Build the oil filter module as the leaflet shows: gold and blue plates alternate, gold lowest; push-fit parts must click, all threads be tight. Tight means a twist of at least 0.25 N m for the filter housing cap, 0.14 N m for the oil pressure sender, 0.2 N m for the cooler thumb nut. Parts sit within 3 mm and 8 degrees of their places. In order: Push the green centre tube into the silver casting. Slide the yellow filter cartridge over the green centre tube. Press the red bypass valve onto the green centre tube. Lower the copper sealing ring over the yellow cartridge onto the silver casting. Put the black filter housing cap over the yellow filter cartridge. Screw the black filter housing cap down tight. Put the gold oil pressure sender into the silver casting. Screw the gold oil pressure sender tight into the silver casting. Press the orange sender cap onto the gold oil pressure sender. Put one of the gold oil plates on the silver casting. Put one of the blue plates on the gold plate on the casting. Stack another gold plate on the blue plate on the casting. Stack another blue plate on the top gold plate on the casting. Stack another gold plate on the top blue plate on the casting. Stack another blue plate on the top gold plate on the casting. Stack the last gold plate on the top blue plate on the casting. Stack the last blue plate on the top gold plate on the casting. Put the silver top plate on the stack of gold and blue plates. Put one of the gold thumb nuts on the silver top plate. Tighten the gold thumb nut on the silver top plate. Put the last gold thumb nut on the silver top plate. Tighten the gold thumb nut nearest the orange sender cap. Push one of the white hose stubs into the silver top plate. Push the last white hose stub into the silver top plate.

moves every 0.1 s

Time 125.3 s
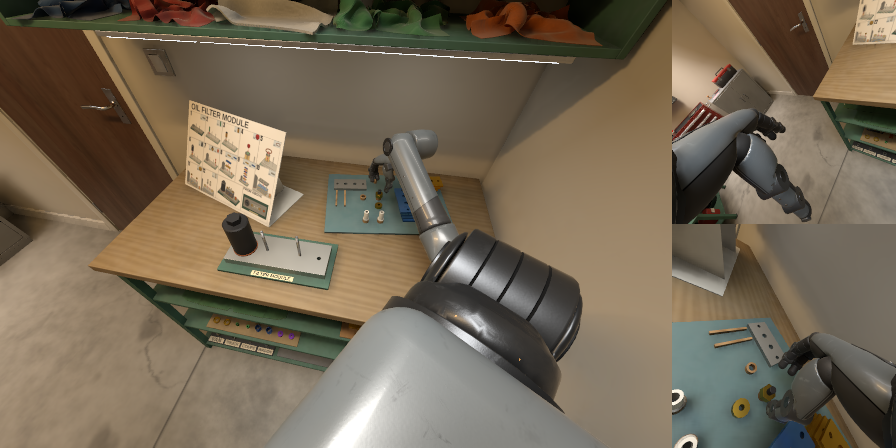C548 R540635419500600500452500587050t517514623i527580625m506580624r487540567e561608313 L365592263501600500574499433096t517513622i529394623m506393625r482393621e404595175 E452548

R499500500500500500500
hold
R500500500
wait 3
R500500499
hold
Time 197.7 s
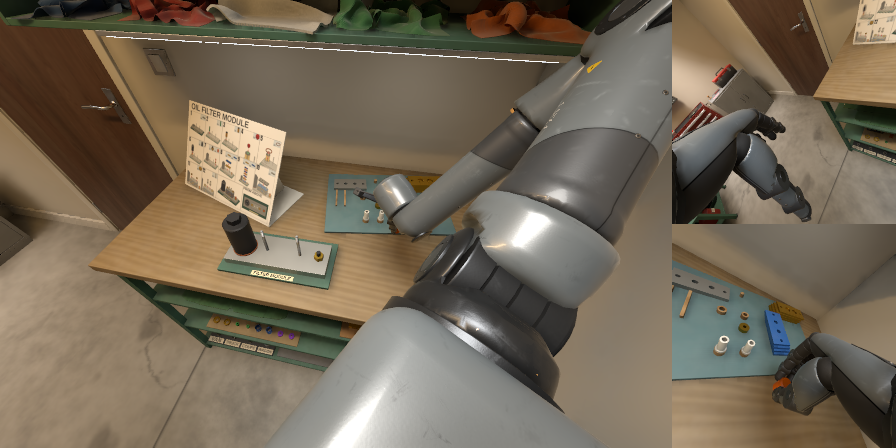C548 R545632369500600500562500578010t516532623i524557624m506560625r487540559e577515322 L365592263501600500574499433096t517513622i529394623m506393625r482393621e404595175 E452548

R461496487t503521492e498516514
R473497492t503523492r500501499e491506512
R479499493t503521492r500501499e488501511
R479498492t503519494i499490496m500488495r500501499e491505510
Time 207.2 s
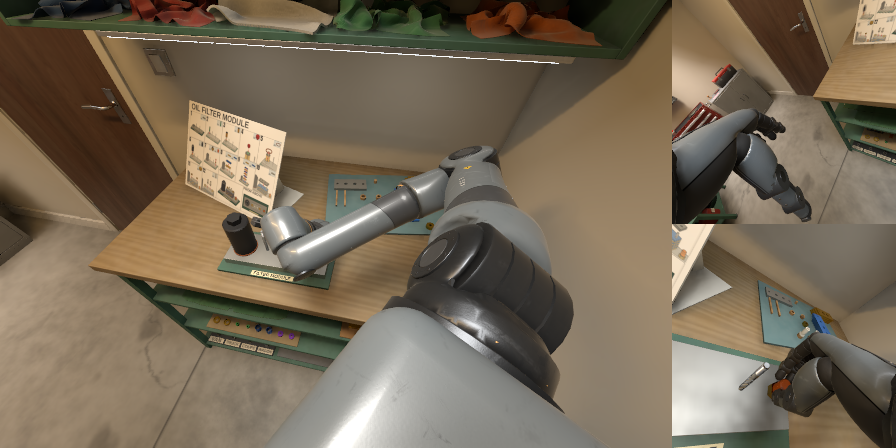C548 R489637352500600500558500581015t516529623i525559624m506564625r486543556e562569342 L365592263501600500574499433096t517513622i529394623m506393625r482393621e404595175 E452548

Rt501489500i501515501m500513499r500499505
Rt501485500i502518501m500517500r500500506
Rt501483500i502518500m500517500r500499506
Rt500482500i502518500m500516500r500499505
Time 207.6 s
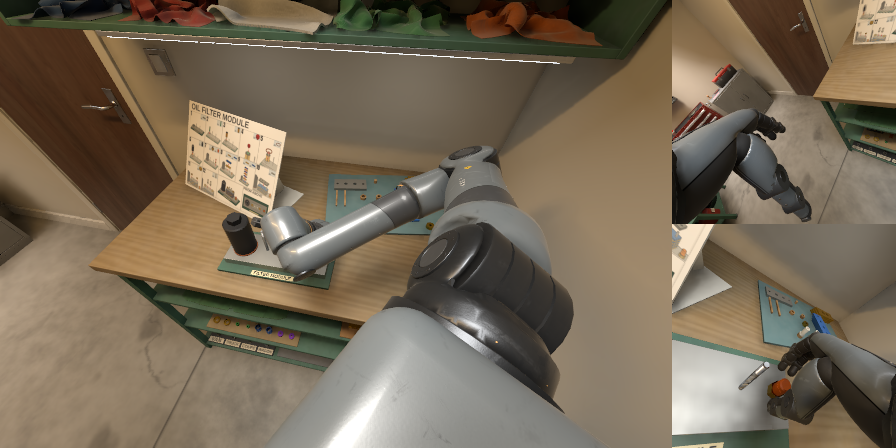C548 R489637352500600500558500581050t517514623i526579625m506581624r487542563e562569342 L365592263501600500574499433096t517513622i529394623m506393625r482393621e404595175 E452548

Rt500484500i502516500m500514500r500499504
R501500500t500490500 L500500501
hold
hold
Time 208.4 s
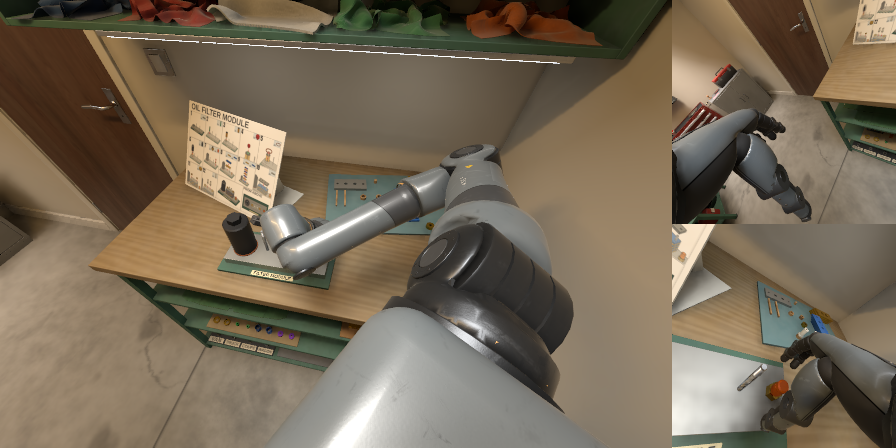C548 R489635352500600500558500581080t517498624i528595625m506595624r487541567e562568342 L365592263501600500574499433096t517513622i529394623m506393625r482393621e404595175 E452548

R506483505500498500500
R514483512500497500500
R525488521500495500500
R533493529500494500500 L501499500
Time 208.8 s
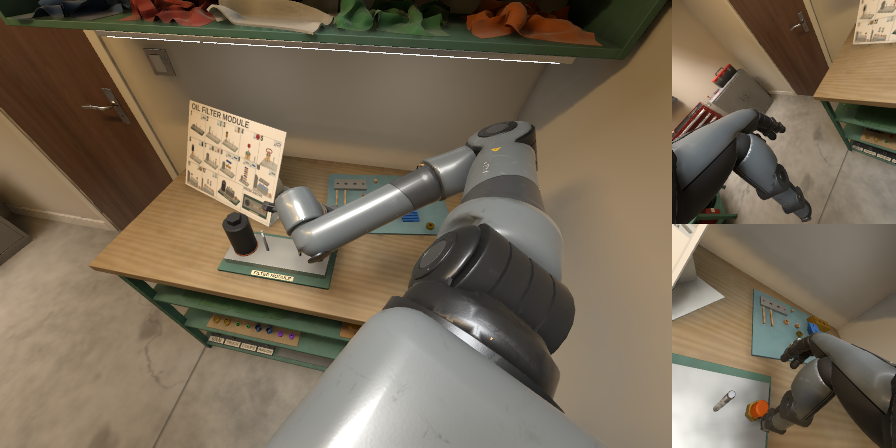C548 R497629359500600500553500585080t517498624i528595625m506595624r487541567e569557340 L365592263501600500574499433096t517513622i529394623m506393625r482393621e405595175 E452548

R538497533500493500500
R539500534500493500500
R539501534500493500500
R538501534500493500500
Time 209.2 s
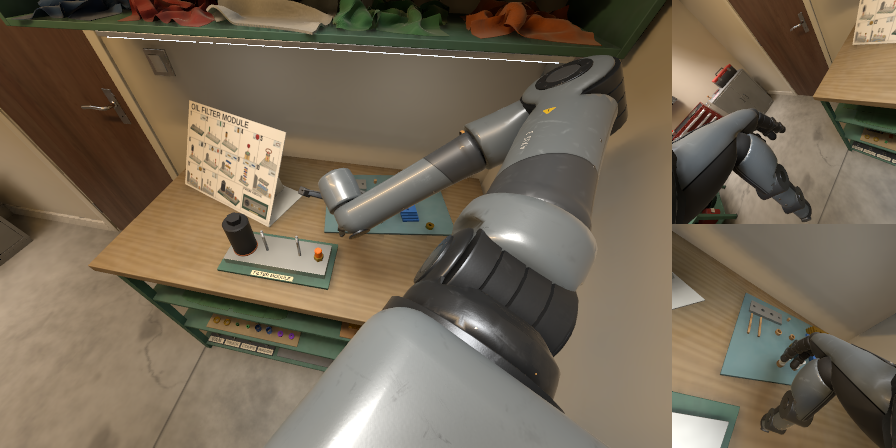C548 R514629374500600500544500590080t517498624i528595625m506595624r487541567e577534333 L365592263501600500574499433096t517513622i529394623m506393625r482393621e404595176 E452548

R539501534500494500500
R539501534500494500500
R539501535501493500500
R539502535501493500500
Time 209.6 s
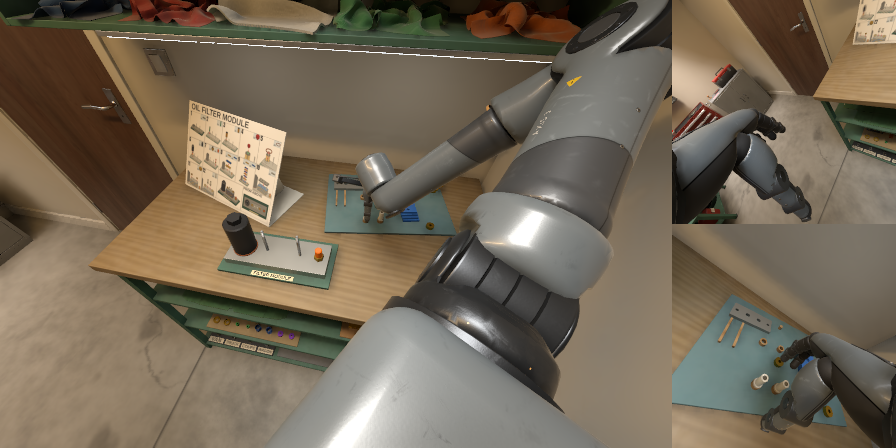C548 R531630389501600500534500594080t517498624i528595625m506595624r487541567e576520327 L365592263501600500574499433096t517513622i529394623m506393625r482393621e404595176 E452548

R539502534500493501500
R539502534500493501500
R539501534500493500500
R539501534501493500500
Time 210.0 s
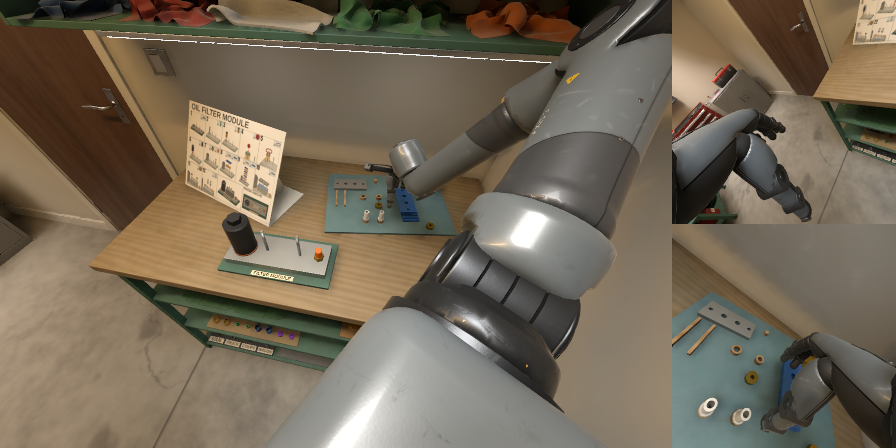C548 R548630404500600500524500597080t517498624i528595625m506595624r487541567e576518325 L365592263501600500574499433096t517513622i529394623m506393625r482393621e404595176 E452548

R539502534501494500500
R539502534500494500500
R539501535500493500500
R537502533501493500500
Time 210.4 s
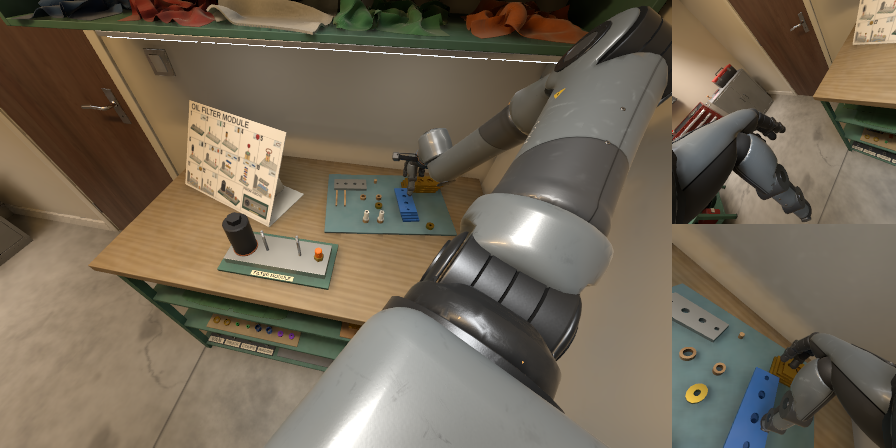C548 R565631418500600499514501599080t517498624i528595625m506595624r487541567e577523327 L365592263501600500574499433096t517513622i529394623m506393625r482393621e404595175 E452548

R533502530501494500500
R530501528501495500500
R528502526501496500500
R526504525500496499500
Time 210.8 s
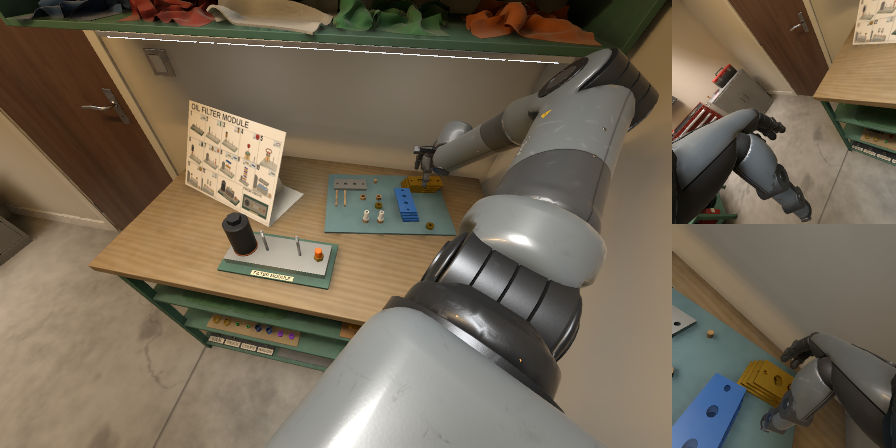C548 R578632430500600501506499600080t517498624i528595625m506595624r487541567e579532330 L365592263501600500574499433096t517513622i529394623m506393625r482393621e404595176 E452548

R523506522500496499500
R516509516500496500500
R511509510500497500500
R505505505
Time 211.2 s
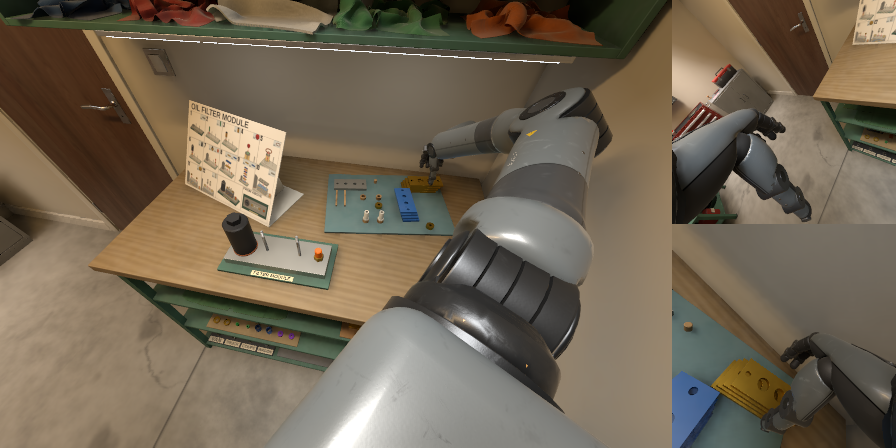C548 R585636436499600501501499600080t517498624i528595625m506595624r487541567e579544333 L365592263501600500574499433096t517513622i529394623m506393625r482393621e404595175 E452548

R502502501
R500500500500500499500
hold
hold
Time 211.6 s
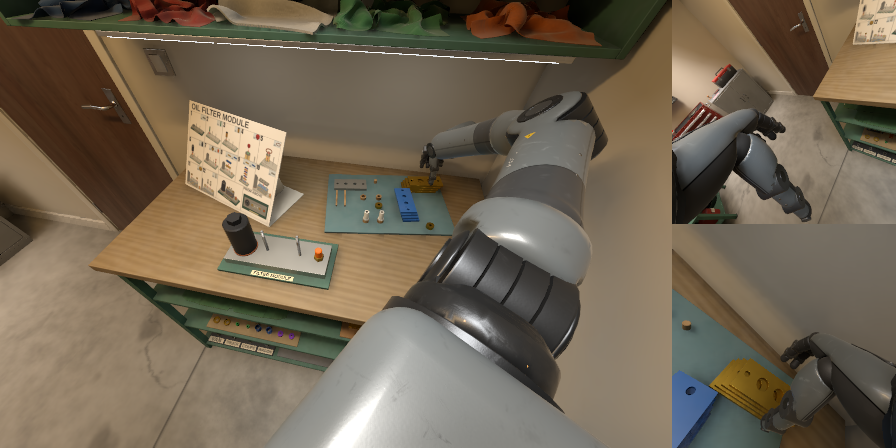C548 R585636436500600500501500600080t517498624i528595625m506595624r487541567e579545334 L365592263501600500574499433096t517513622i529394623m506393625r482393621e404595176 E452548

R500505500t500502500i500499500m500498500
R499509500500499500500t500505500i500495500m500495500
R498512500t500505500m500495500
R498512500t500505500i500495500m500495500
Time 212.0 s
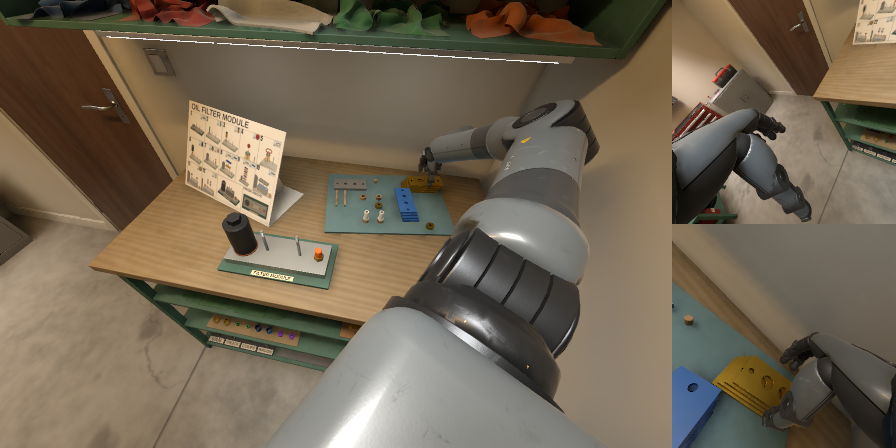C548 R585640436500600500500500600071t517503624i528590625m506590624r487541567e578548334 L365592263501600500574499433096t517513622i529394623m506393625r482393621e404595175 E452548

R499513500t500505500i500495500m500495500
R500513500t500505500i500495500m500495500
R500509500t500505500i500495500m500495500
R500506500t500505500i500495500m500495500
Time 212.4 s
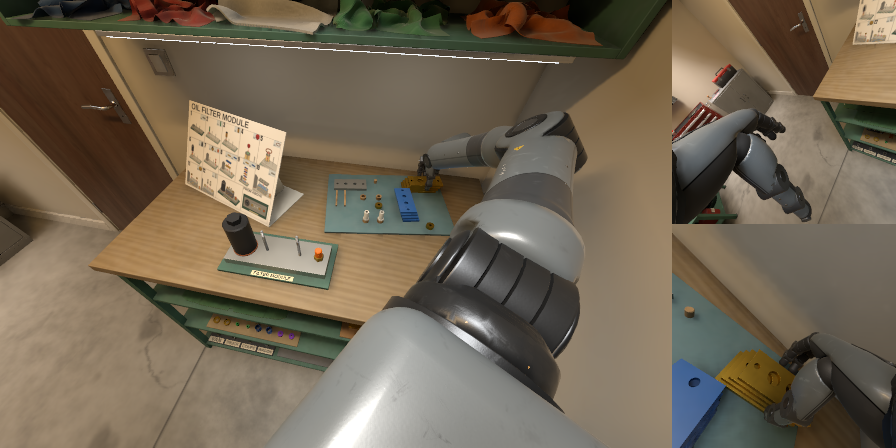C548 R584645436500600500500500600059t517509624i527584625m506584624r487541567e578552334 L365592263501600500574499433096t517513622i529394623m506393625r482393621e404595175 E452548

Rt500505500i500495500m500495500
Rt500499500i500495500m500495500
Rt500499500i500495500m500495500
Ri500495500m500495500
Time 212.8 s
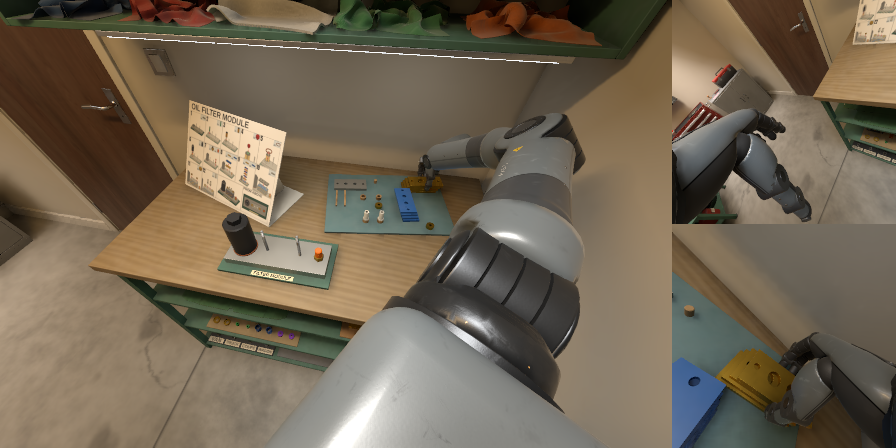C548 R584645436500600500500500600053t517509624i526578625m506578624r487541567e578552335 L365592263501600500574499433096t517513622i529394623m506393625r482393621e404595175 E452548

Ri500495500m500499500
Rt500506500i500498500m500499500
Rt501516499i500495499m500495499r500500498
Rt501525497i499491498m500490497r500500497
Rt502525496i499489498m500489497
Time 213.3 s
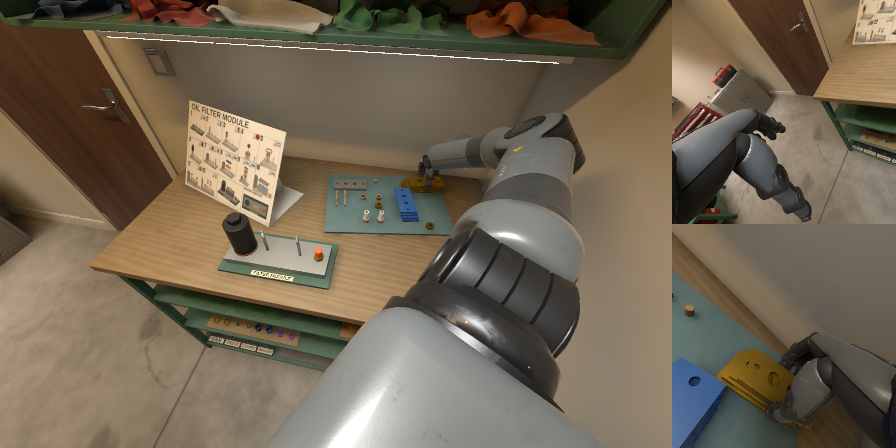C548 R584645436500600500501500600049t517511624i526577625m506577624r487541565e578552335 L365592263501600500574499433096t517513622i529394623m506393625r482393621e404595176 E452548

Rt502525496i499487498m500487497r500500497
R500500500r500500497
Ri499487498r500500497
Rt502525496r500500497
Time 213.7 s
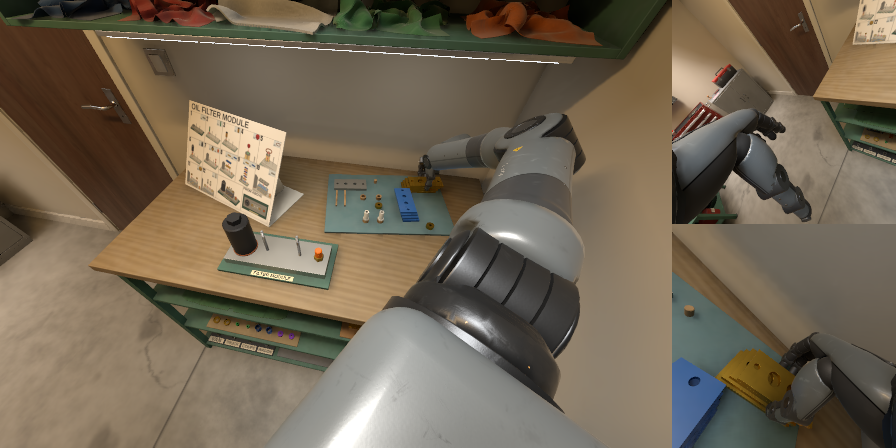C548 R584645436500600500501500600048t517512624i526577625m506576624r487541561e578552335 L365592263501600500574499433096t517513622i529394623m506393625r482393621e404595175 E452548

hold
Rr500501497e505508496
Re510513492
Re510514491
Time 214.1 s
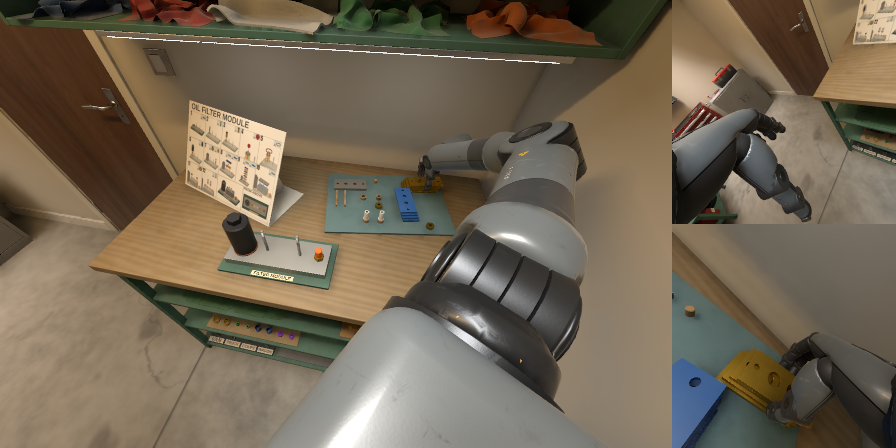C548 R584645436500600500500500600048t516512624i526576625m506576625r487542558e580555333 L365592263501600500574499433096t517513622i529394623m506393625r482393621e404595175 E452548

Rr500501499e508514493
R500500500e508518492
R501500501e507522490 L500500501
Re505523490
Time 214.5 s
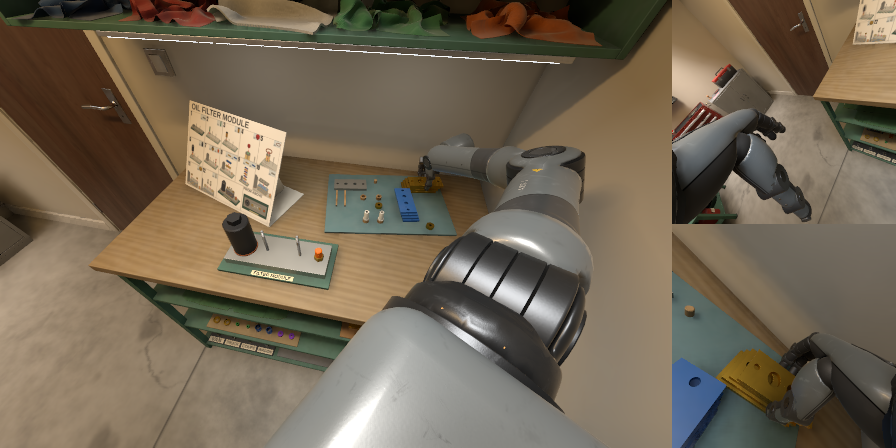C548 R585645436500600500501500600048t516512624i526576625m506576625r486542557e583563329 L365592263501600500574499433096t517513622i529394623m506393625r482393621e404595176 E452548

Re503524491
R500500500e501526491
R499499500e498527492 L500500499
Re494528493
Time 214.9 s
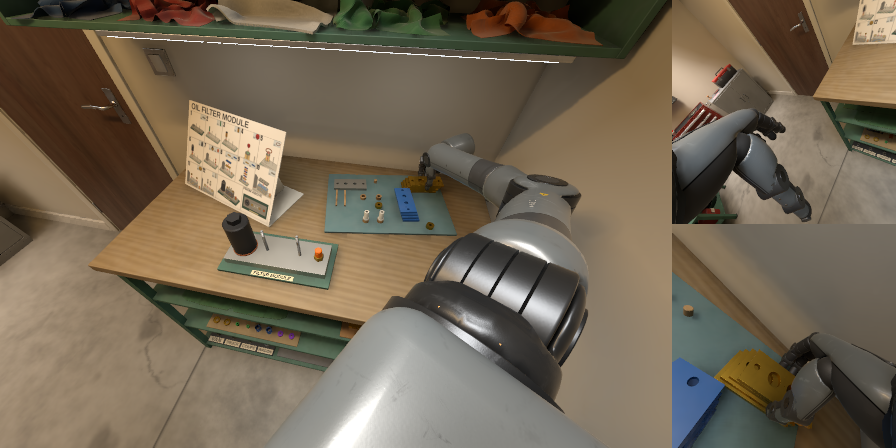C548 R585645436500600500501500600048t516512624i526576625m506576625r486542557e583573325 L365592263501600500574499433096t517513622i529394623m506393625r482393621e404595176 E452548

R499499501e489529495
Re486528496
Re484526498
Re481524499
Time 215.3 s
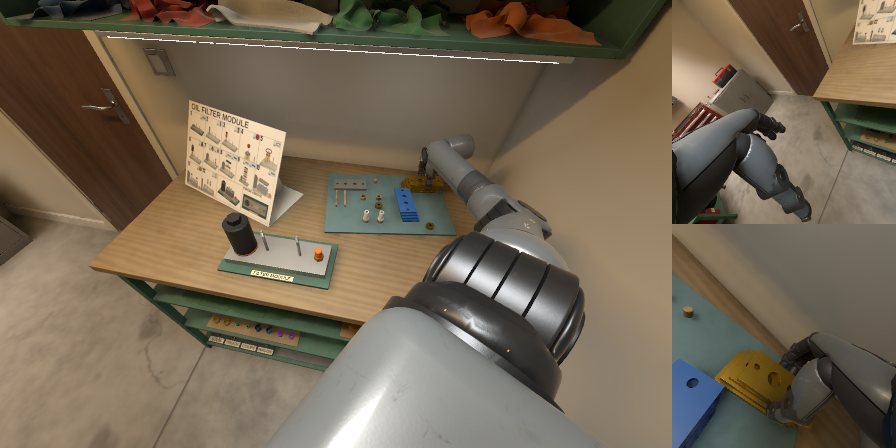C548 R584645436500600500501500600048t516512624i526576625m506576625r486542557e578585324 L365592263501600500574499433096t517513622i529394623m506393625r482393621e404595175 E452548

R500499500e478522501
Re476519503
Re474516505
R500499501e472512507
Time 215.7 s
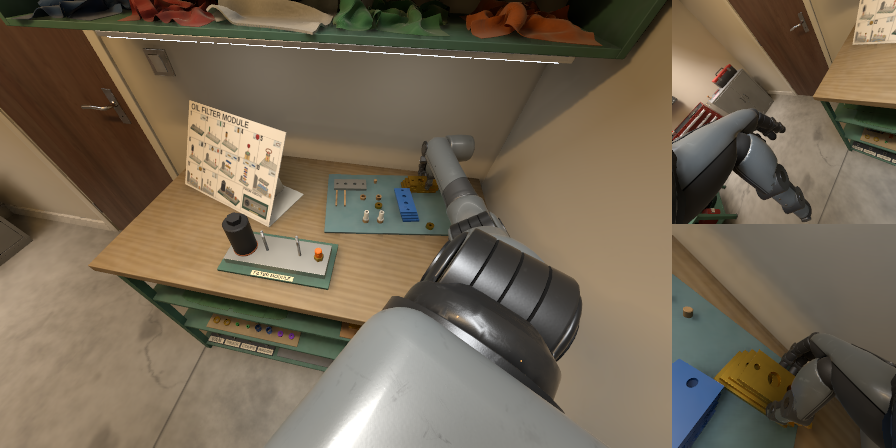C548 R584645436500600500501500600048t516512624i526576625m506576625r486542557e568594325 L365592263501600500574499433096t517513622i529394623m506393625r482393621e404595175 E452548

Re474508508
R500500500
Re494502501
hold
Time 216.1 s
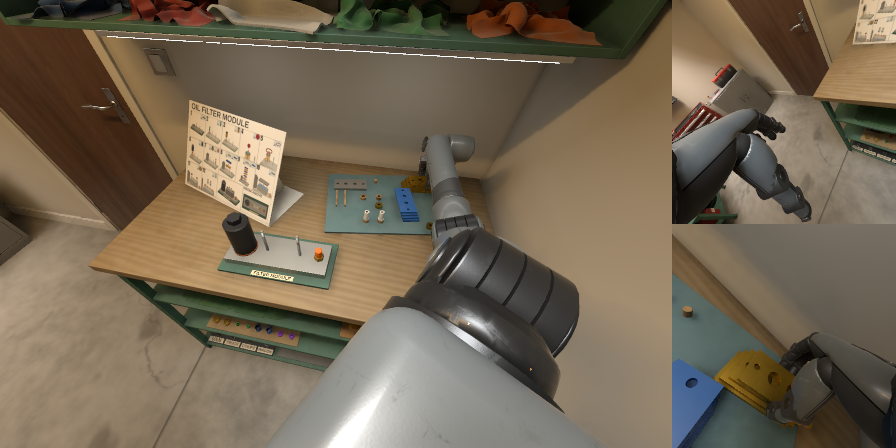C548 R585645436500600500501500600048t516512624i526576625m506576625r486542557e561596327 L365592263501600500574499433096t517513622i529394623m506393625r482393621e404595175 E452548

hold
Rt504525496
R500497500
R499492499
